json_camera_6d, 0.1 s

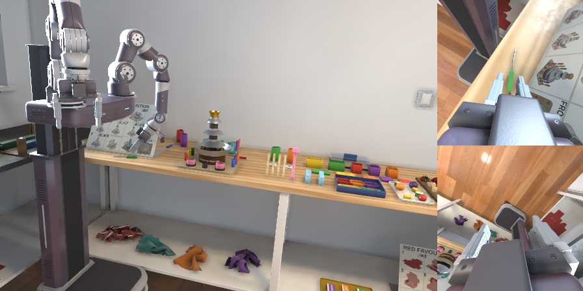R -400 -65 948, -6 96 26, -87 8 -48, 94. L -448 18 1739, -66 74 12, -10 -25 96, 30. Base. Camera 1337, 6 -97 -25
{"right": {"position": [-0.400, -0.065, 0.948], "rotation": [0.487, 0.252, -0.836, -0.872, 0.078, -0.484], "gripper": 0.094}, "left": {"position": [-0.448, 0.018, 1.739], "rotation": [-0.746, -0.621, -0.240, -0.104, -0.248, 0.963], "gripper": 0.030}, "base": [0.000, 0.000, 0.000]}

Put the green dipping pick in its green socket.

{"right": {"position": [-0.400, -0.065, 0.948], "rotation": [0.487, 0.252, -0.836, -0.872, 0.078, -0.484], "gripper": 0.094}, "left": {"position": [-0.447, 0.022, 1.740], "rotation": [-0.746, -0.621, -0.240, -0.103, -0.248, 0.963], "gripper": 0.030}, "base": [0.000, 0.000, 0.000]}
